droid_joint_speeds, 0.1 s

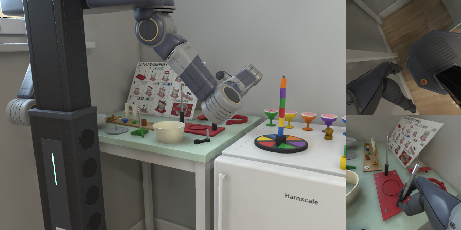R joints 88 45 -79 89 86 -81 -37, 404 -292 909, -21 32 -92, 80 60 3, 9, tips 12 33 124, 24 58 126, 6 57 126, -10 43 56, -22 42 51. L joints 4 -30 0 75 0 -50 1, 87 194 578, -67 -6 -74, -74 -6 67, 96, tips 15 12 123, 21 -106 124, 4 -106 125, -13 -107 122, -28 -104 102. Torso joints 635. Base. Camera -786 -679 1218, 88 43 -23, 43 -90 -3

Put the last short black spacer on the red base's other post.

[0.00, 0.00, 0.00, 0.00, 0.00, 0.00, 0.00, 0.88, -0.001, -0.010, 0.000, 0.002, 0.023, 0.000, 0.001, 0.021, 0.000, 0.000, 0.000, 0.000, 0.000, 0.000, 0.000, 0.00, 0.00, 0.00, 0.00, 0.00, 0.00, 0.00, 0.00, 0.000, 0.000, 0.000, 0.000, 0.000, 0.000, 0.000, 0.000, 0.000, 0.000, 0.000, 0.000, 0.000, 0.000, 0.000, 0.000, 0.000, 0.000, 0.00]
